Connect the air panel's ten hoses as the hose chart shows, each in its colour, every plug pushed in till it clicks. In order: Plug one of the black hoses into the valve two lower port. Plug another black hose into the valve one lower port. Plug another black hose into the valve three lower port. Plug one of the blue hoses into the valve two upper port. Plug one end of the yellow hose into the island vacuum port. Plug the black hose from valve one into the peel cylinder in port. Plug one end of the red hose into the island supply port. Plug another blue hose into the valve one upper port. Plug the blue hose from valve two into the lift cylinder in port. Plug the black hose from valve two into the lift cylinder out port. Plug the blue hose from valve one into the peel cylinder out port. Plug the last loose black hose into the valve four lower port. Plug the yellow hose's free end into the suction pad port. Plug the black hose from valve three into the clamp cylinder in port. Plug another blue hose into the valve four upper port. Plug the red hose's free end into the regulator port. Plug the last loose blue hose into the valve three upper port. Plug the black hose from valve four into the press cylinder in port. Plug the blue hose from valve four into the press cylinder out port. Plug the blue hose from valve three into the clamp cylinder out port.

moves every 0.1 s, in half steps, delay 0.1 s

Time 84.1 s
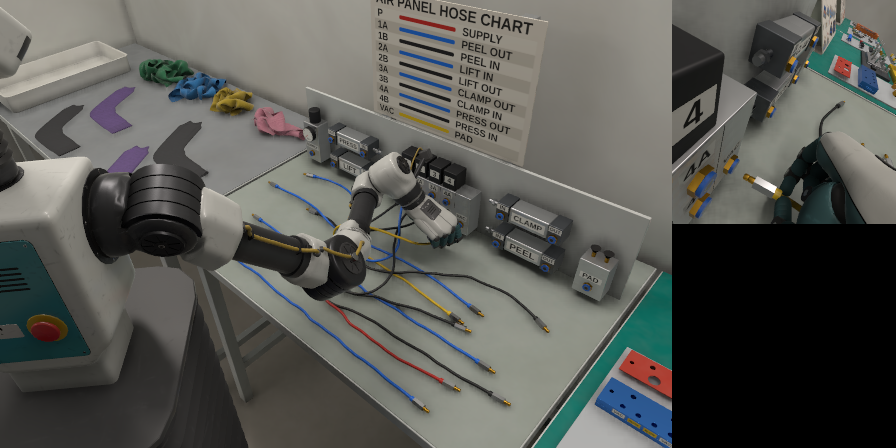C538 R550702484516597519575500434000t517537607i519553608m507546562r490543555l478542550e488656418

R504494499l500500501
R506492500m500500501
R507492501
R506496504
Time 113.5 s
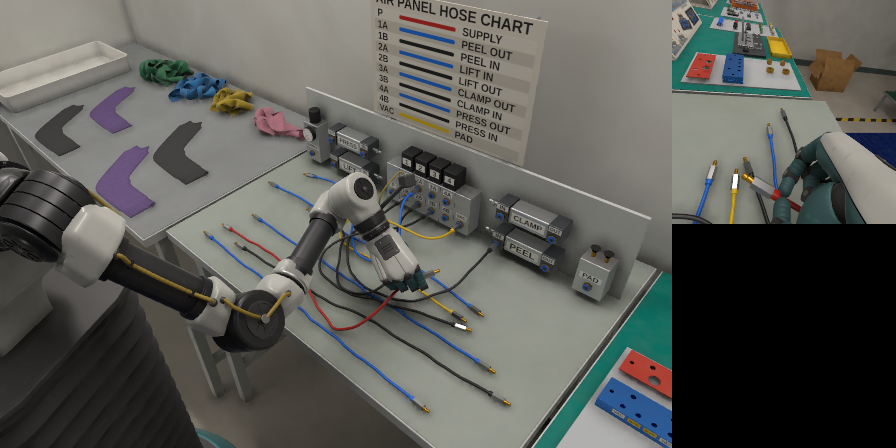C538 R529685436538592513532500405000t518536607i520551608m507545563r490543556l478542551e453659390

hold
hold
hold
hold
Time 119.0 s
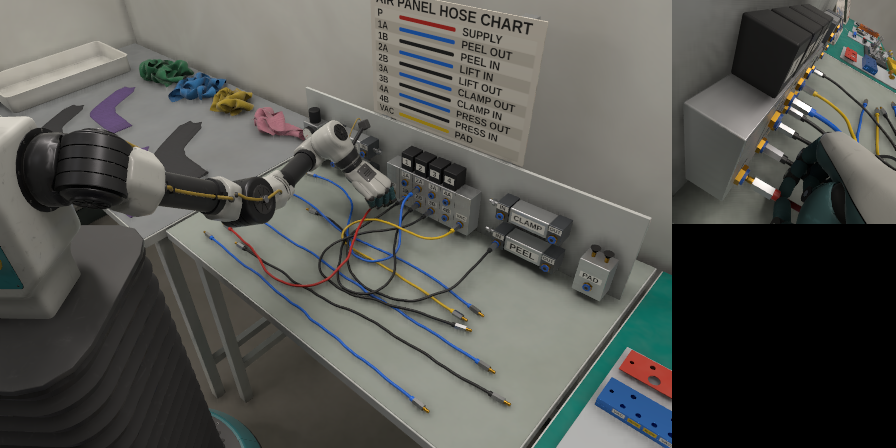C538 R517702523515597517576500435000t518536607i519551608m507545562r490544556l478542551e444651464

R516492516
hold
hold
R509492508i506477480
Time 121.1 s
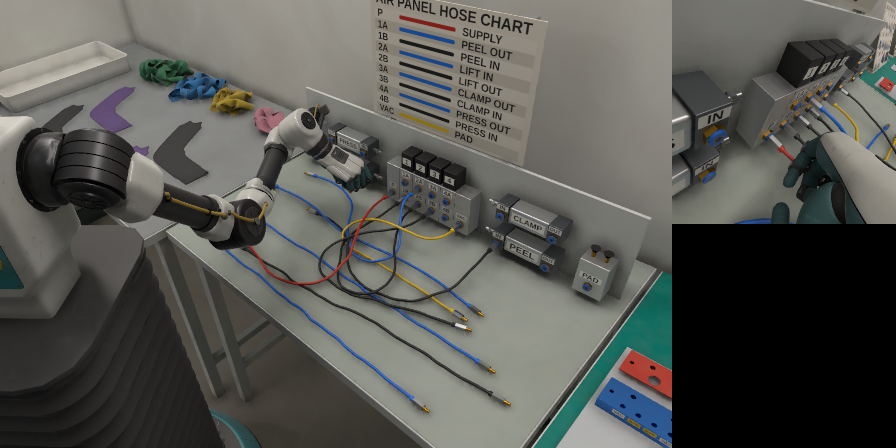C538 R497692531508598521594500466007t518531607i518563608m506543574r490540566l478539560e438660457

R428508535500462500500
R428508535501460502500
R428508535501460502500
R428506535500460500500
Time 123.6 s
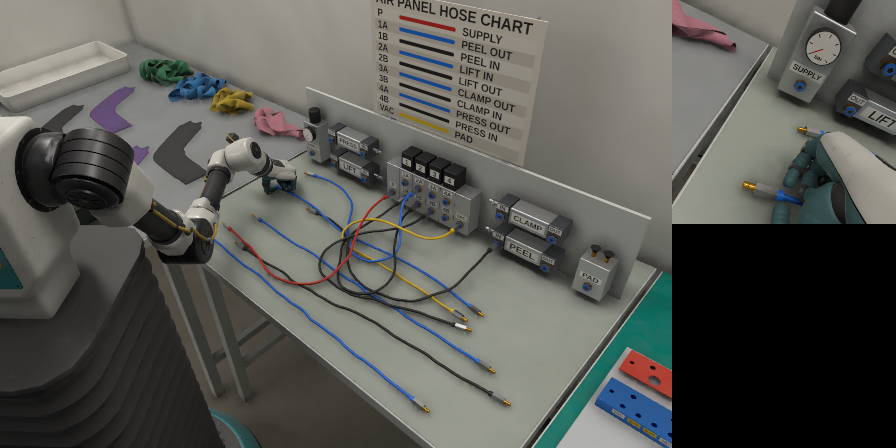C538 R445710557488598517580499560007t518531606i518563608m506543574r490540566l478539560e411669456

Rt500504500i501495500
hold
hold
Ri500495500
Rt500503500i500495500
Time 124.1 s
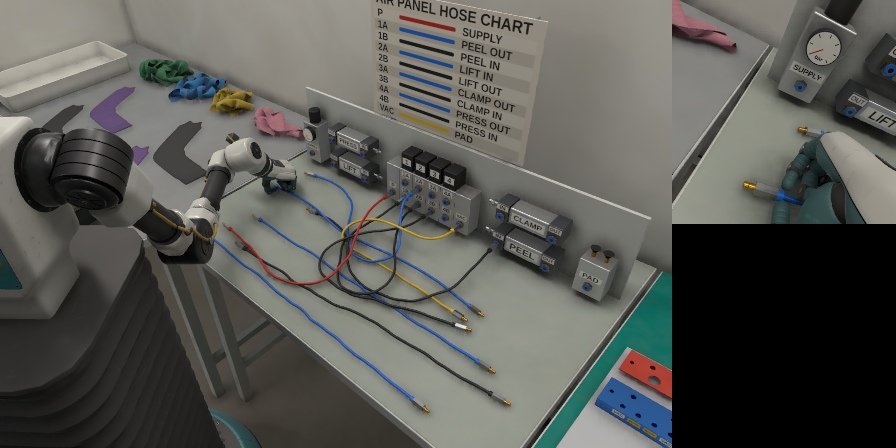C538 R445710558488598517580499560004t518532606i519559608m506543574r490540566l478539560e411669456

Rt499499500i500495500
Rt500497500i501495500
Ri501495500
Rt500499501i500497500
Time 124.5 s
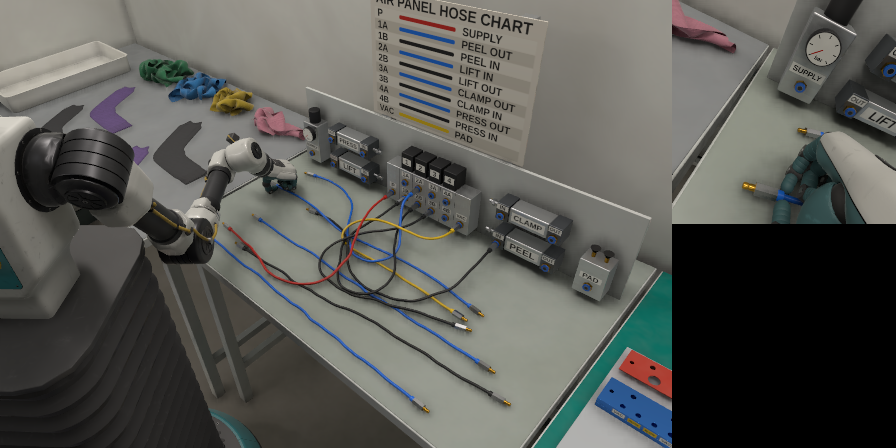C538 R446710558488598518580499560002t518533606i519556608m506543574r490540566l478539560e411669456

Rt500509497i501493495m500500499r500500499l501500499
Rt502519491i503486489m500500497r500500497l501500497
Rt503525485i505480483
R497498499i505481485m500500497r500500497
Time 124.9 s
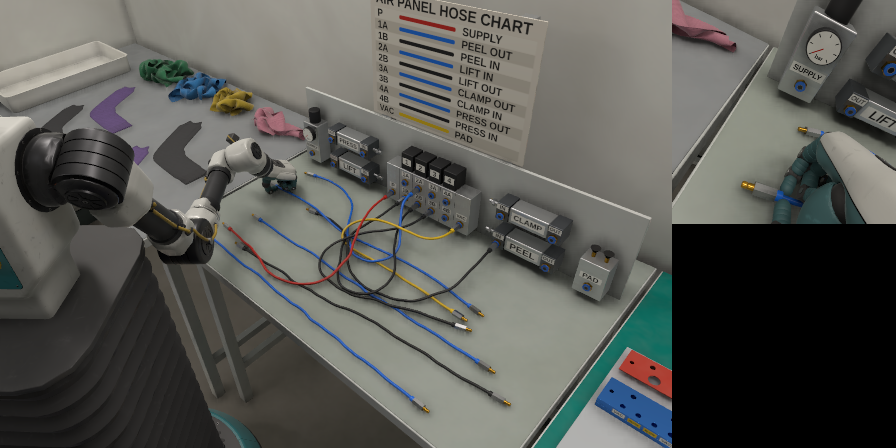C538 R445711557488598517580499560000t518535605i519553606m506543573r490540565l479539559e411669456

R499490498t503522487i505481486m500500497r500500497l501500498
R499480498i505480486m500500497l501500498
R499468498t503521487i504481486m500500497r500500497l500500498
R497462499t503518490i504483489m500500497r500500497l500500498
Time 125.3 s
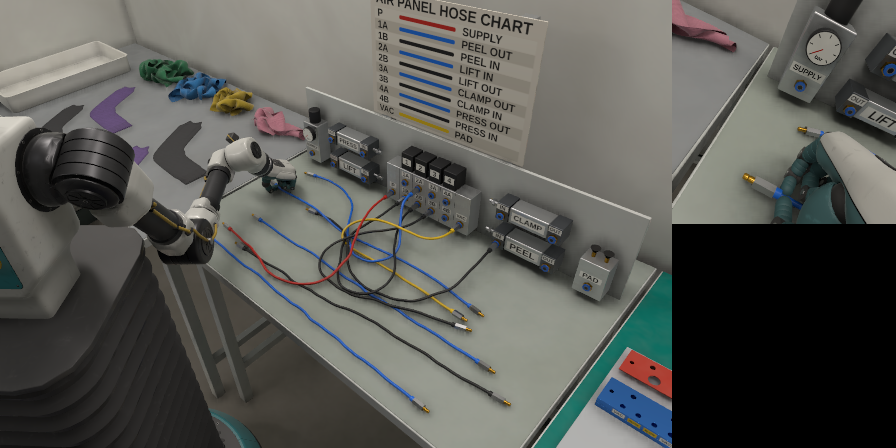C538 R445710557488598517580500560000t518537605i519552607m506543569r490540561l479540556e411669456

R497458499t502514493i503487492m500500497l500500498
R497468499t501512494i502489493m500500497r500501497l500501498
R499482498m500500497l500501498
Rl500501498
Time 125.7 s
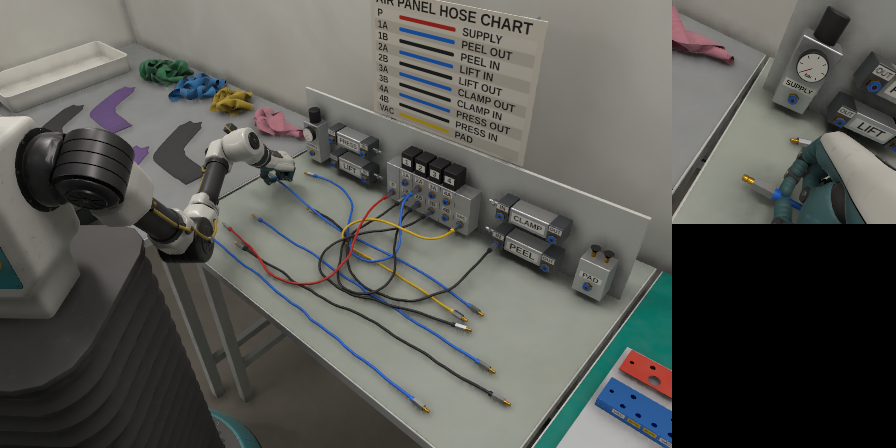C538 R445703558488598517580499560000t517536606i519552608m506544566r491540558l479540553e411669457

Ri502488492m500501498r499501499
Rl500501499
R500494496500502500500r499501499
R512488489500508500500m500501500r500502499
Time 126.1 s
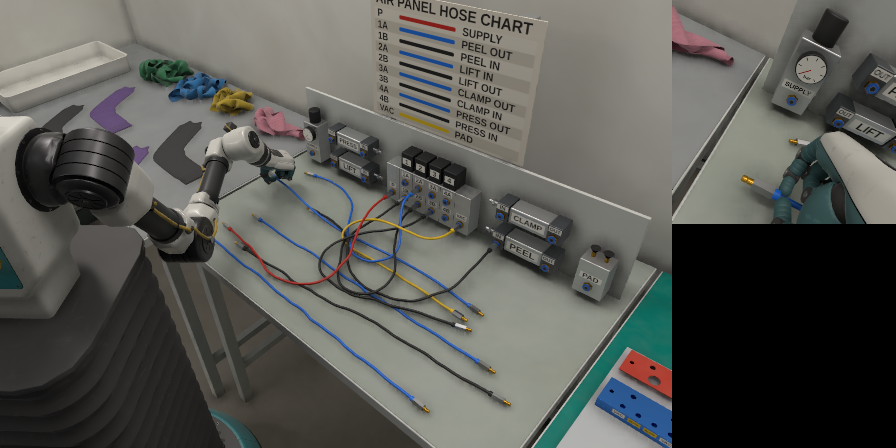C538 R445702557488598517580500560000t518536606i519552608m506544563r490541557l478541551e411669457

R527482480500516500500
R546478467500526500500
R558476457500534500500
R565480453500538500500
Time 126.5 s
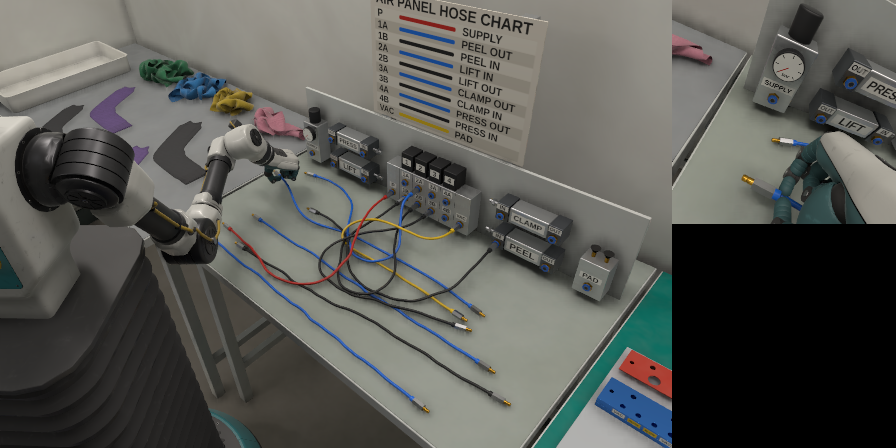C538 R451700554489598518586500551000t518536606i519552608m506545563r490543556l478542551e414669455

R566484450500538500500
R566486450500538500500
R565486453502538499500
R567486452500540500500
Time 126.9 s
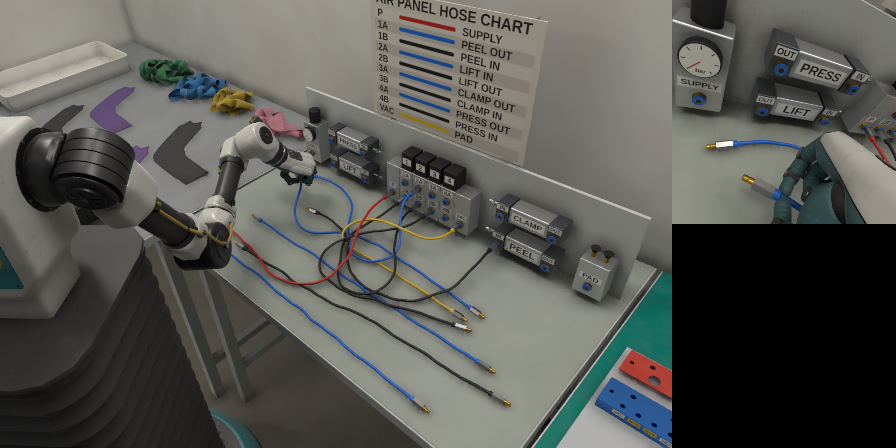C538 R465697544494598521596500527000t518536606i519552608m506545563r490543556l478542551e421670452

R563486452500538500500
R551486461500530500500
R537490472499522498500
R519492485499512498500
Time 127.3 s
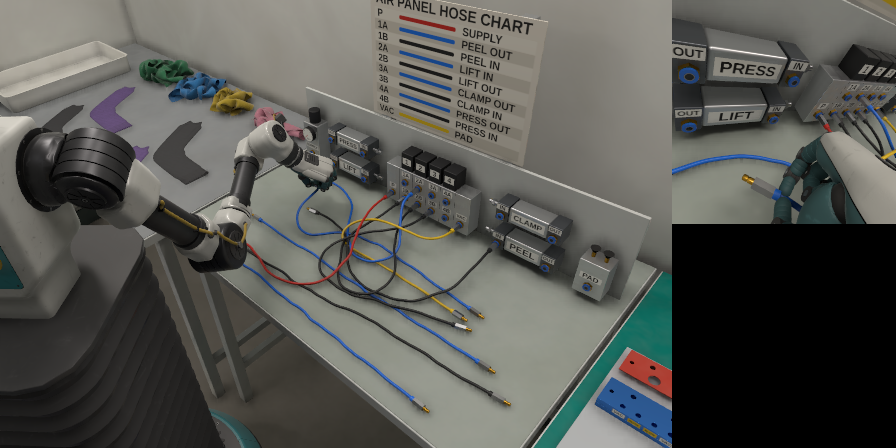C538 R478695535499597522600500501000t517536606i519552608m506545563r490543556l478542551e429668449

hold
R499496498
hold
hold
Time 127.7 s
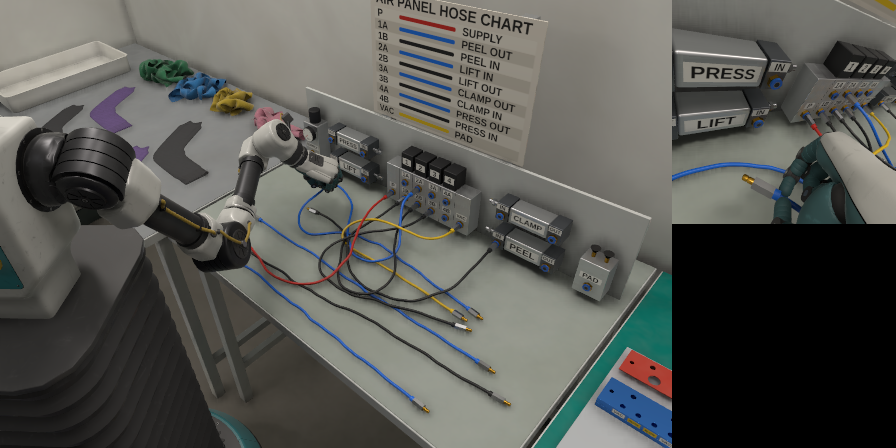C538 R481695534501598522600500496000t518536606i519552608m506545563r490543556l478542551e431668449

hold
hold
hold
hold
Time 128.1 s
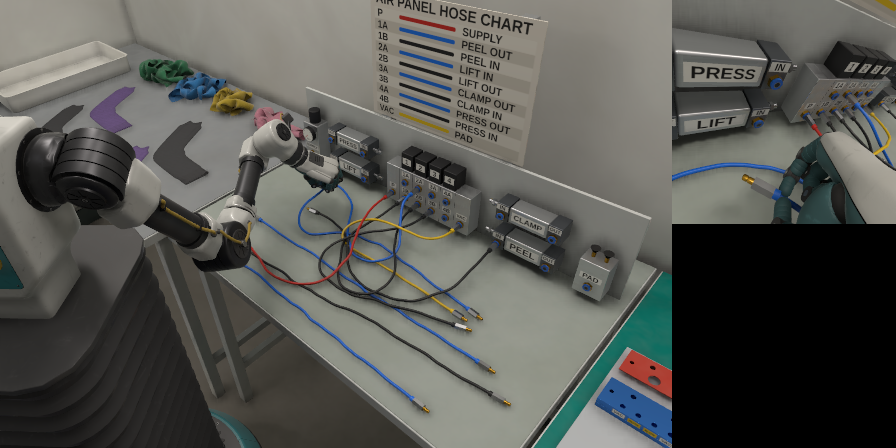C538 R481695534501598522600500496000t518536606i519552608m506545563r490543556l478542551e431668449

hold
hold
B500500499
hold
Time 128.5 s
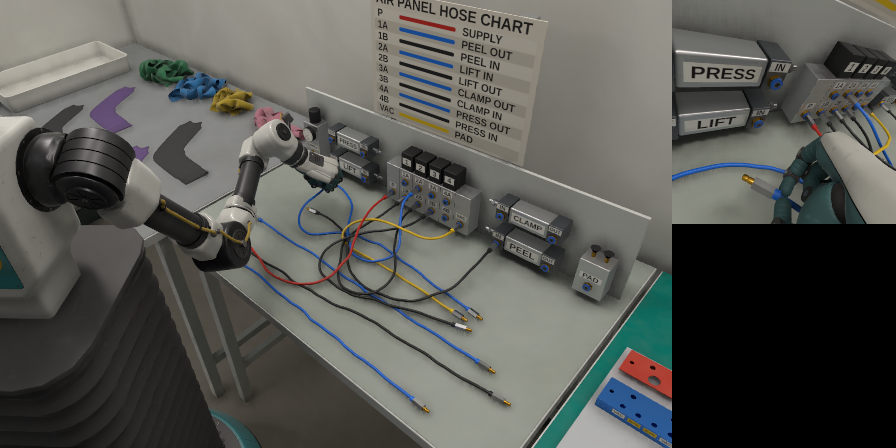C538 R481695534501598522600500496000t518536606i519552608m506545563r490543556l478542551e431668449

hold
hold
R510492490500506500500
R526486481500514500500
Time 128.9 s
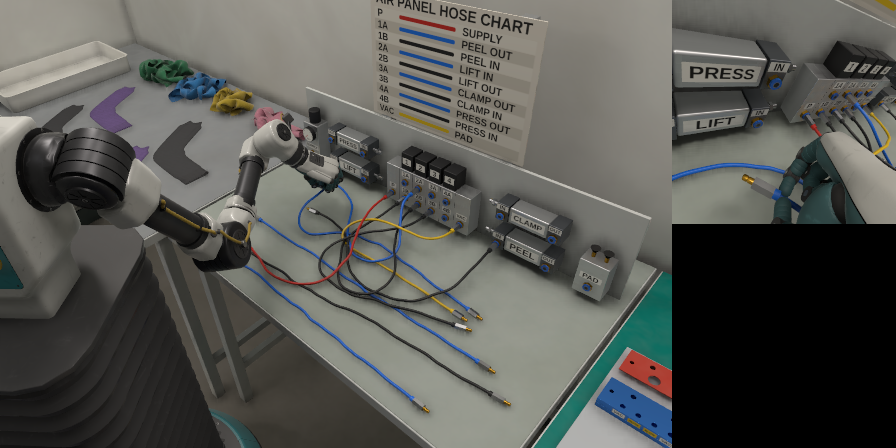C538 R481695533501598522600500495000t518536606i519552608m506545563r490543556l478542551e431668449

R544478468502524499500
R554474462502532499500
R561472458502534499500
R561470458500534500500
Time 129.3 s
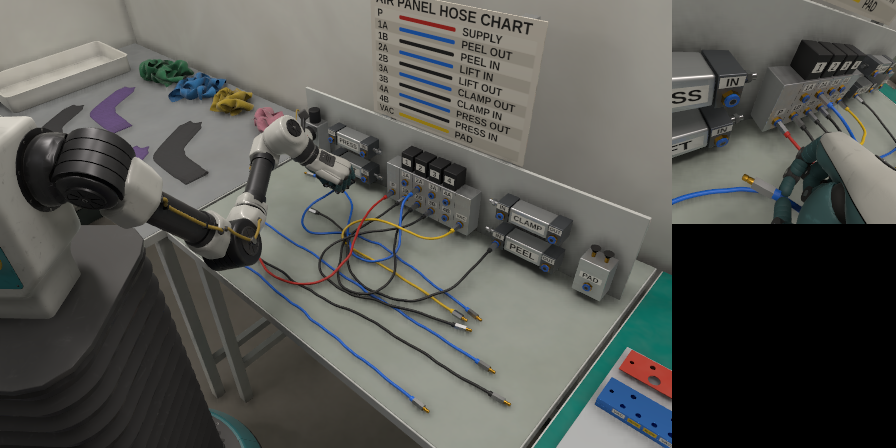C538 R491691527506597522597500477000t517536606i519552608m506545563r490543556l478542551e436666448

R560470456500534500500
R560470456502534499500
R561474458502536499500
R561480458500536500500
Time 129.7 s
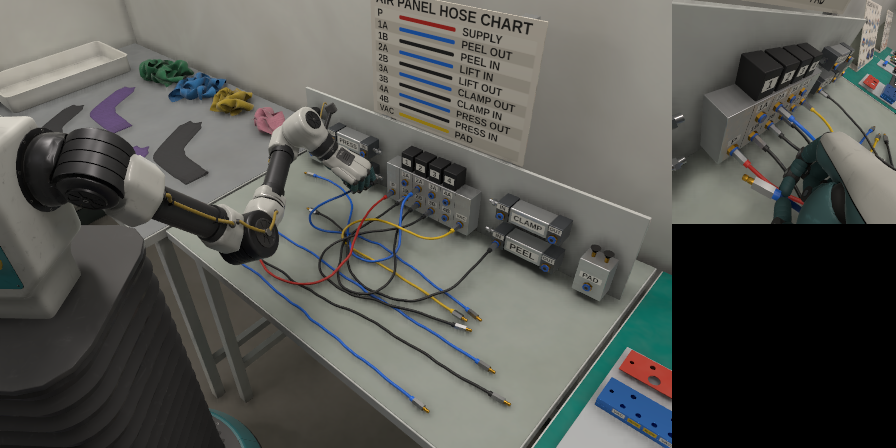C538 R505686518511597521589500454000t517536606i519552608m506545563r490543556l478542551e446661447

R560498468500530500500
R556514477501526497500
R544522488501518497500
R532522495500512500500t502515492i503486491
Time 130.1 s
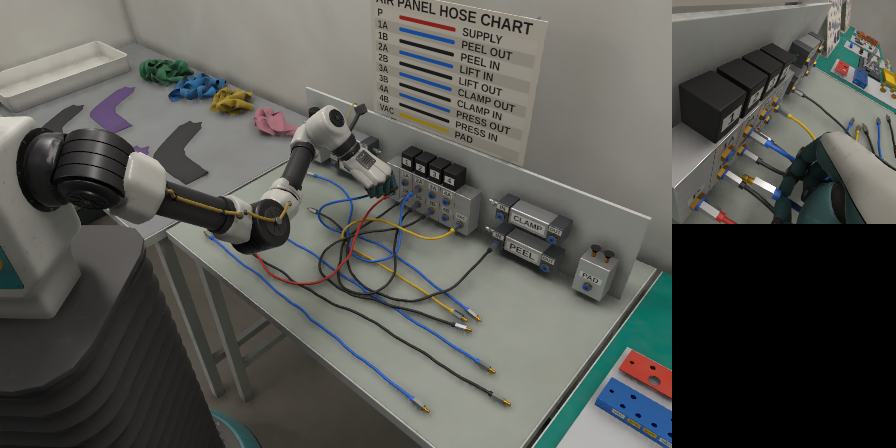C538 R517687513515597518577500436000t517536606i519552608m506545563r490543556l478542551e452656449

R516512500t501513493i502488492
hold
hold
R496496498
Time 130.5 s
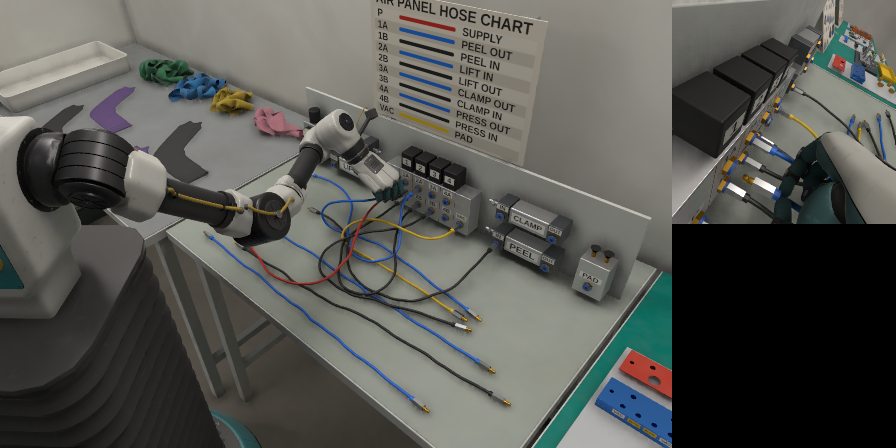C538 R521690513515597518575500434000t517536606i519552608m506545563r490543556l478542551e452654452

hold
hold
hold
R505494501499500498500
R510494506
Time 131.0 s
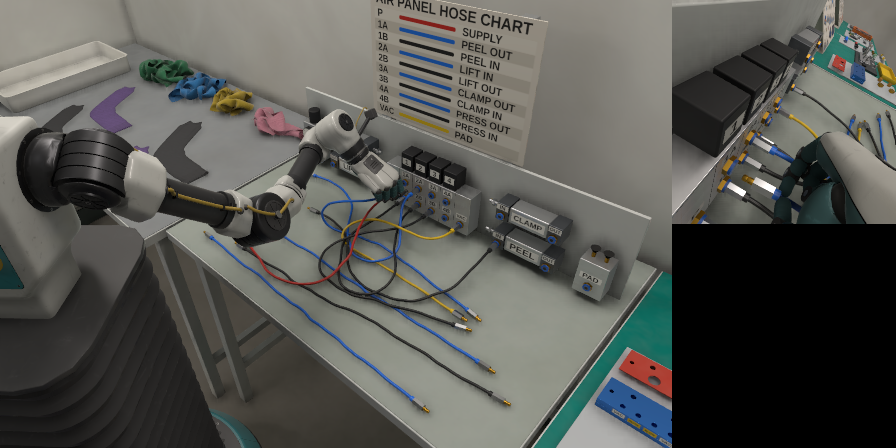C538 R521690513516597518575500434000t517536606i519552608m506545563r490543556l478542551e452654452

R510494506
R505494504
R505494504
R505494504
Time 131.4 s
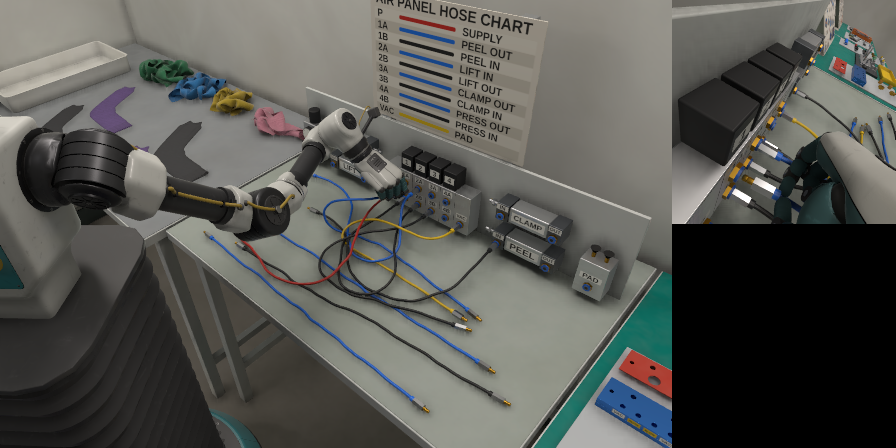C538 R523690514516597517575499434000t517536606i519552608m506545563r490543556l478542551e452652454

R501496502
R500496500
Rt502515491i503486490
Rt502517489i503484488
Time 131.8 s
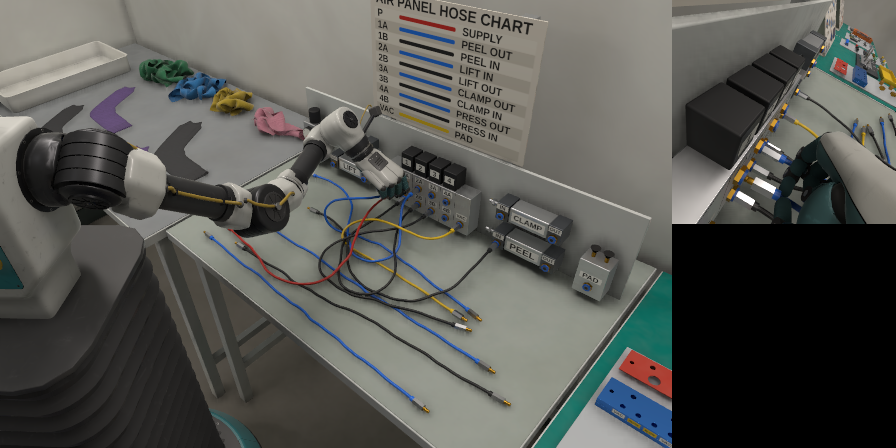C538 R524689515516597517575499434000t517536606i519552608m506545563r490543556l478542551e451652456

Rt503520487i504482486
R501496502t503523485i505479483
R505498509t504525483i506478481
R511498515
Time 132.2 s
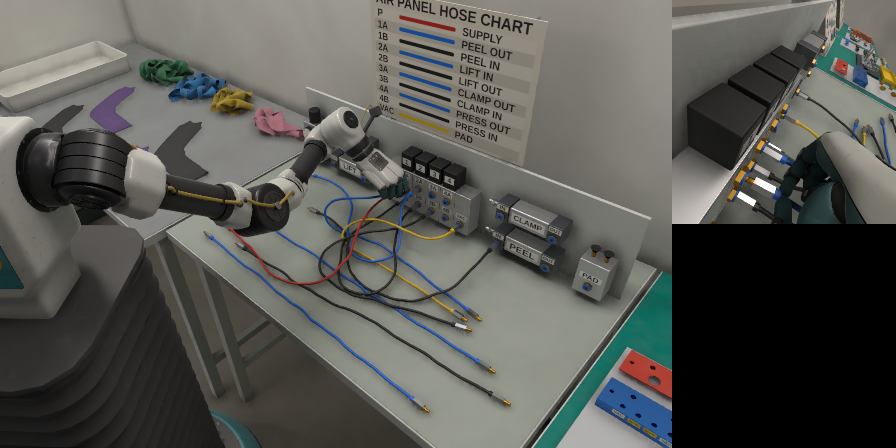C538 R524690515516597517575499434000t517537606i519552608m506545563r490543556l478542551e451651456

R514496517
R516494516
R510494510
hold
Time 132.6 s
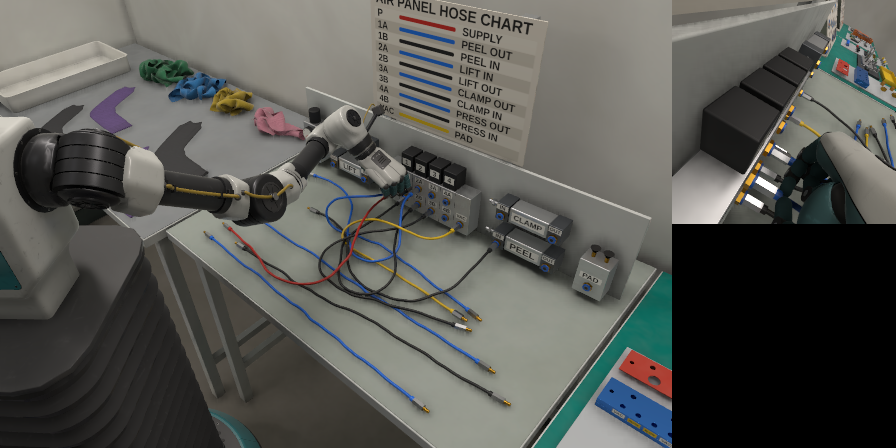C538 R525690517516597517575499434000t517537606i519552608m506545563r490543556l478542551e451648460

Ri506477481
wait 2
R504494502t503518488i504484487m500500502r500499502l500499501
R499494498t502505497i501498496m500499504r500499503l501499503
R499494498t501495500i499509500m500499510r500498508l501498507
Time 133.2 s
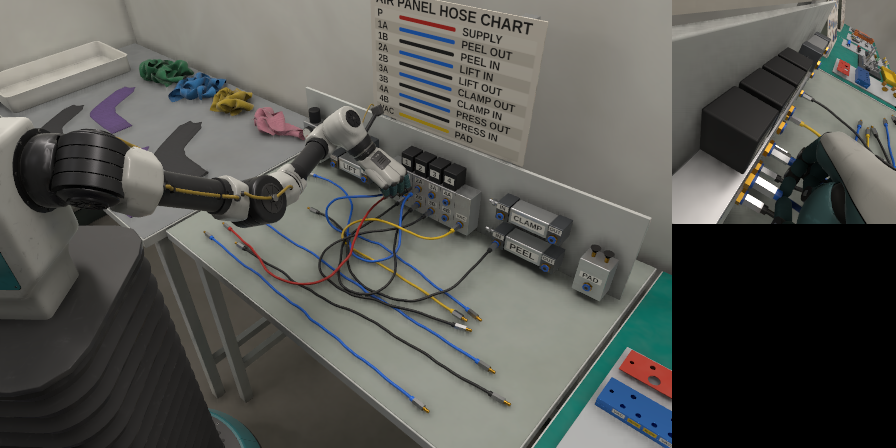C538 R525690517516597518575499434000t517537606i519552608m506545564r490542557l478541551e451649460

R499492498t501494501i499511500m500499506r500499505l500499505
R497488495t501493501i499511500m500500503l500499503
R493484492t500495500i499505500m500500502r500500502l500500502
R483478491500498500500t500499500i499503501
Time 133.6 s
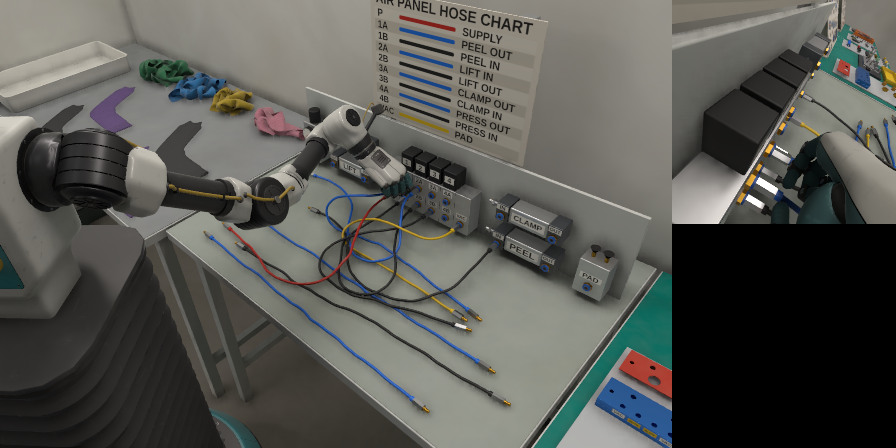C538 R525689517516597518575499434007t518531607i518563607m506544571r490541563l478539557e451650459

R474474494500492500500i500500501m500500503r500500502
R458472499500484500500i500499500r500500502l500500501
R443474505500478500500i500498500
R432482514501472502500m500500501r500499501
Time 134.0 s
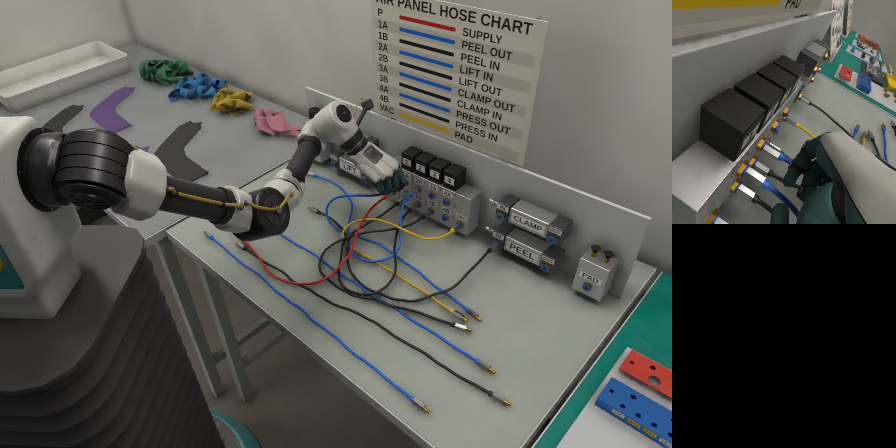C538 R519685517515597519580499440008t518531607i518564608m506544574r490541565l478539559e451653454

R428492523499466503500l501500501
R427500526498464501500
R427504526500464500500
R427508526500464500500
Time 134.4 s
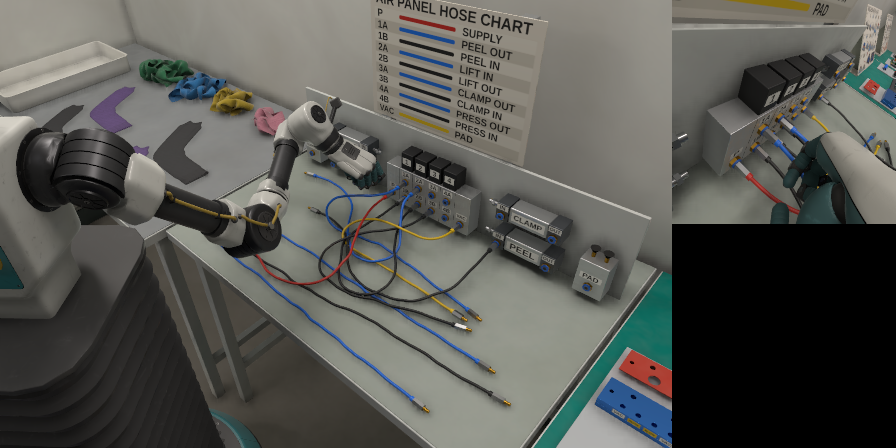C538 R504684522510597521592499460007t518531607i518563608m506544574r490540566l479539560e447659450

R428514528500464500500
R428522528499464503500
R426524529501462502500
R425526527500462500500
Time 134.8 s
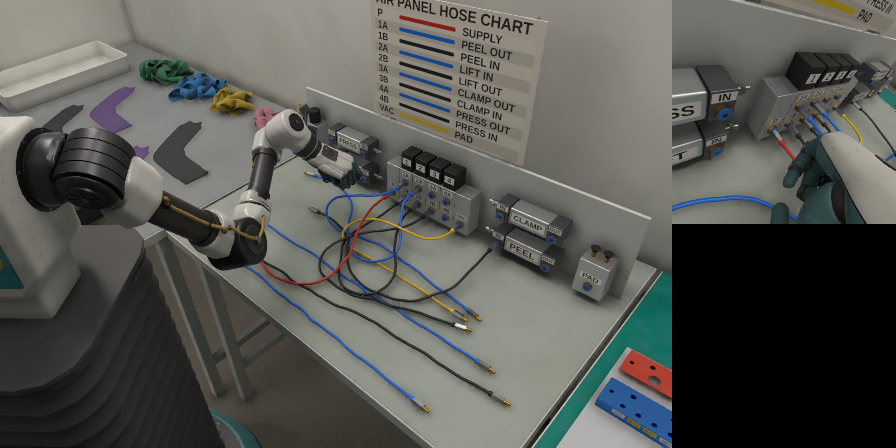C538 R490688528503597522599500485007t518531607i518563608m506544574r490540566l479539560e439665447

R425526527500464500500
R427526526500464500500
R432524526500466500500
R442520520500472500500
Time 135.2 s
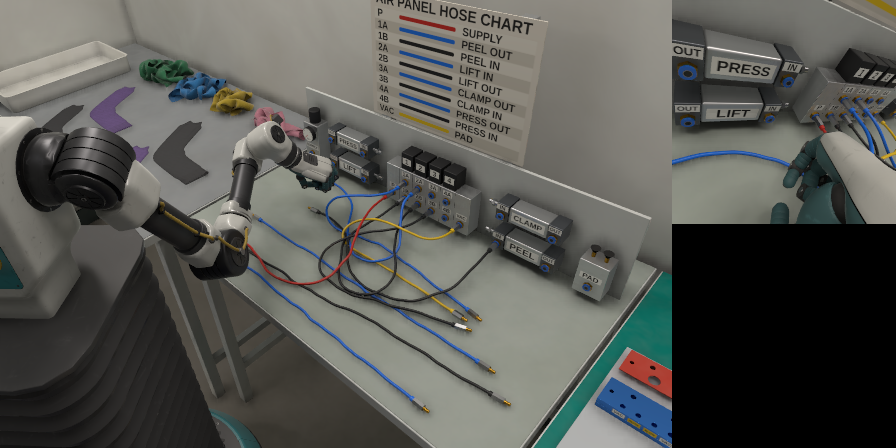C538 R474694534498598522599500511007t518531607i518563608m506544574r490540566l479539560e430670445

R456514516501478502500
R476506507501488502500
hold
R497496499
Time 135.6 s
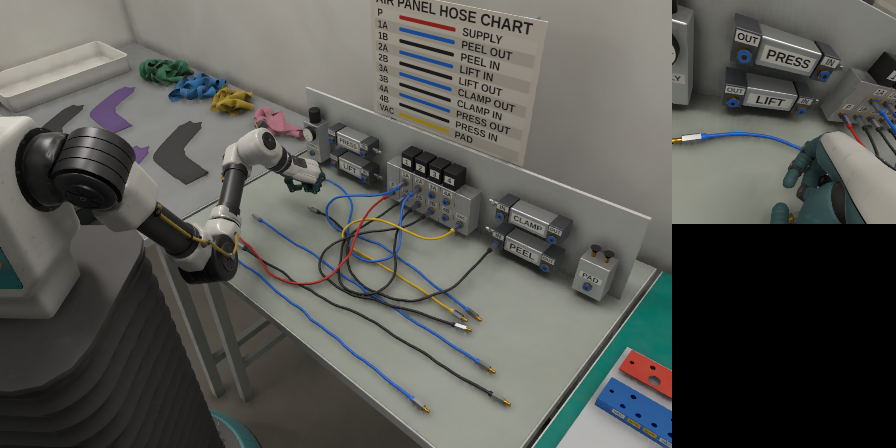C538 R467697537494598521597500524007t518531607i518563608m506544574r490540566l479539560e424672445

hold
hold
B503497500
B512489500
B523480500
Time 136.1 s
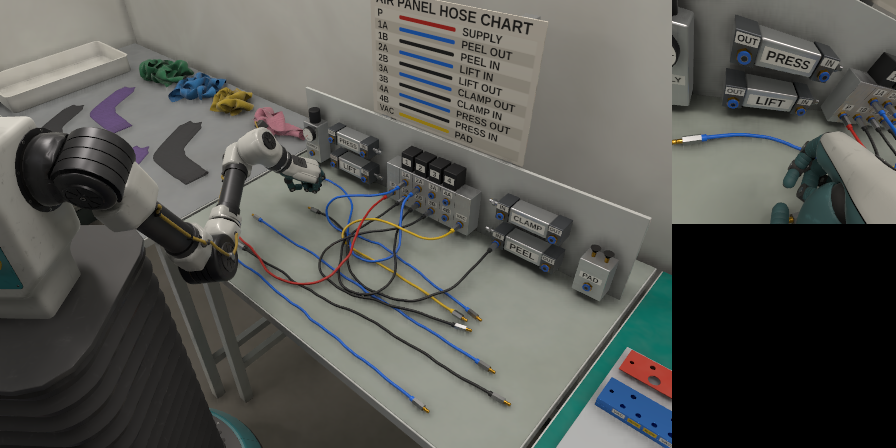C538 R467696537495597522597500524007t518531607i518563608m506544574r490540566l479539560e425672445

B531473499
B533470499
B530473500
B520482500
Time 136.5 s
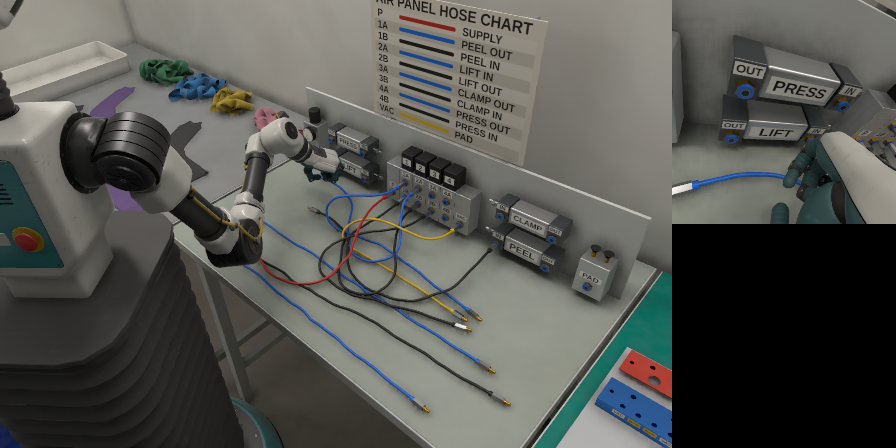C538 R481698550494597522597501523007t518531607i518563608m506544574r490540566l479539560e436672456

hold
hold
hold
hold
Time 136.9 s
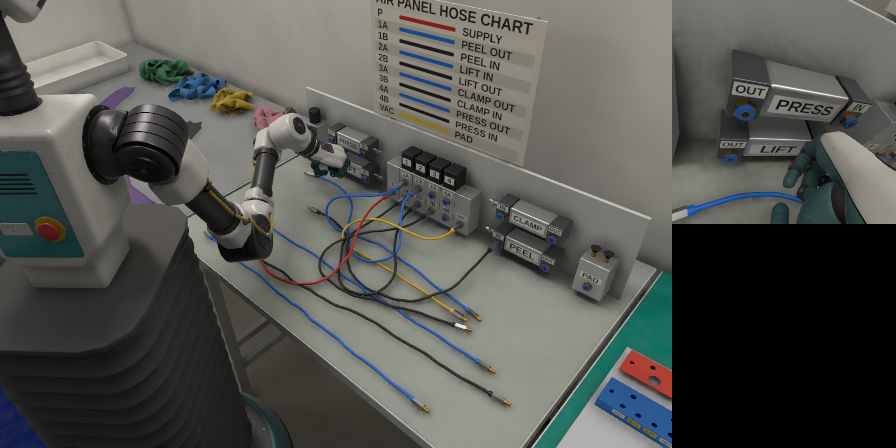C538 R483696551495597522597500523007t518531607i518563608m506544574r490540566l479539560e440672460

hold
hold
hold
hold
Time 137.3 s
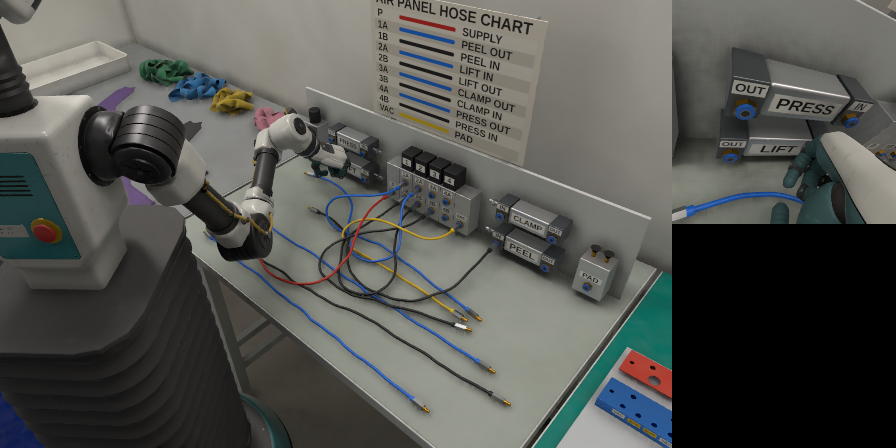C538 R484697552494597522597501523007t518531607i518563608m506544574r490540566l479539560e441672460

hold
hold
R490498510500494500500
R481502523500486500500
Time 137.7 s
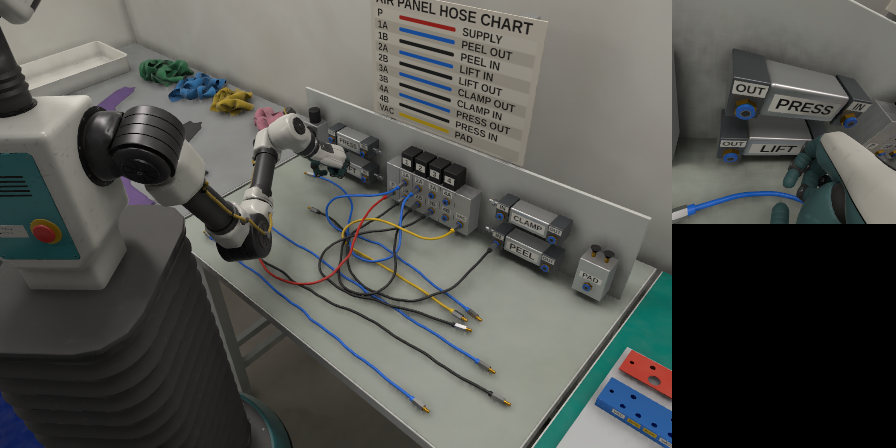C538 R483697552494597522597500524007t518531607i518563608m506544574r490540566l479539560e440672460

R469504534499476498500
R462506543499470498500
R458510547499468498500
R461516544499472498500
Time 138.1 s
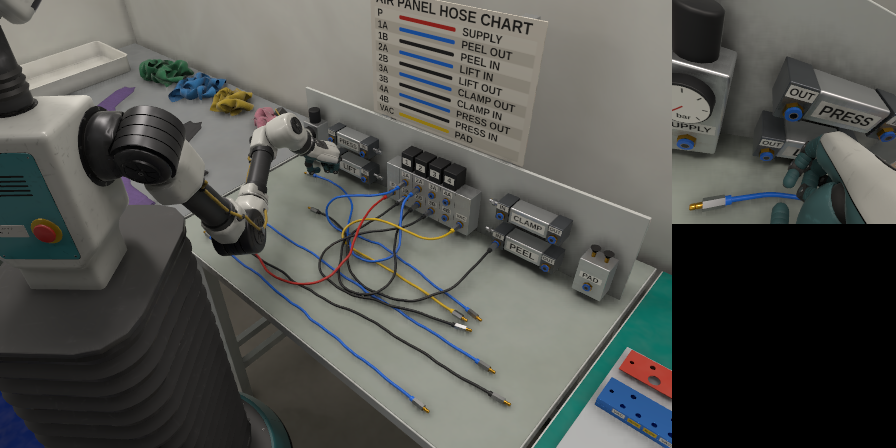C538 R477699560491598520591500540007t518531607i518563608m506544574r490540566l479539560e437671464

R468520532500478500500
R476518523500484500500
R488510511
hold
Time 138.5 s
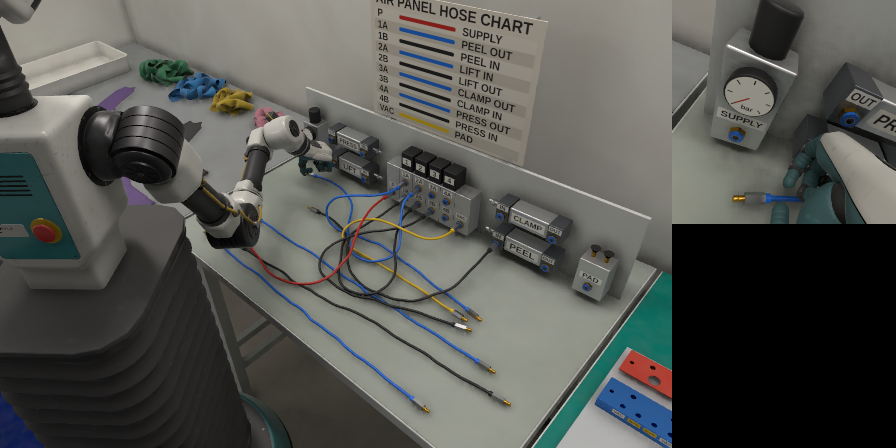C538 R471703567489598517585500553007t518531607i518563608m506544574r490540566l479539560e434670468

hold
hold
R498498501504512502500t499493501i499508499
R498500501506524503500i499510499
R499502503509530504500t499494500i499511499
